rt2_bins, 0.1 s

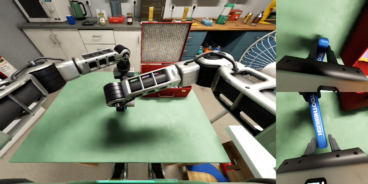R 390 71 55, 42 0 -91, 1 -100 0, 42. L 533 74 54, 0 0 -100, 1 -100 0, 29. Base. Head 0 49. Camera 118 0 462, 66 0 -75, 0 -100 0

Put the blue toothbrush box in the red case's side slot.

0 128 128 128 128 128 128 176 128 128 128 128 128 128 206 128 128 128 128 128
